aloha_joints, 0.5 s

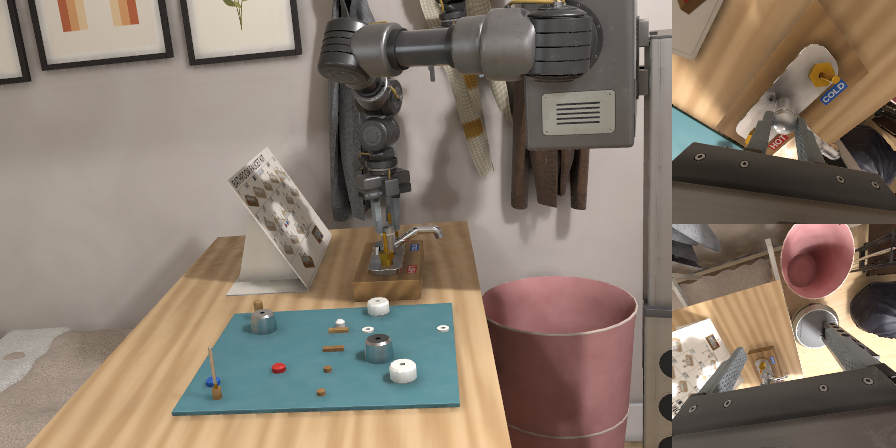R joints 151 56 -131 128 -82 32 -132, 380 -399 410, 0 0 -100, -97 -24 0, 110. L joints 94 -7 -118 89 -62 5 -41, 468 -20 123, 0 0 -100, -73 -68 0, 31. Torso joints 918. Base. Camera -57 1492 575, 38 -89 -26, -92 -37 -10
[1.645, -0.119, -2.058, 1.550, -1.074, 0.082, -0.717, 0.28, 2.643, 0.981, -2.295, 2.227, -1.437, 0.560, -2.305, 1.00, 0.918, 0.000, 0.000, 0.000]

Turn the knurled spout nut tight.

[1.724, -0.164, -2.192, 1.573, -0.922, 0.151, -1.622, 0.20, 2.642, 0.980, -2.295, 2.225, -1.437, 0.560, -2.307, 1.00, 0.917, 0.000, 0.000, 0.000]
